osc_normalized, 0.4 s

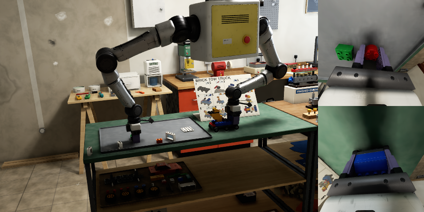R 142 -168 864, 0 0 -100, -98 18 0, 63. L 224 434 838, 0 0 -100, -99 17 0, 31. Camera -1247 892 1436, 89 -37 -26, -40 -92 -6

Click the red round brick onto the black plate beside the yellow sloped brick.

[0.000, 0.000, 0.000, 0.000, 0.000, 0.000, -0.14, -0.008, -0.039, 0.084, 0.000, 0.000, 0.000, 0.99]
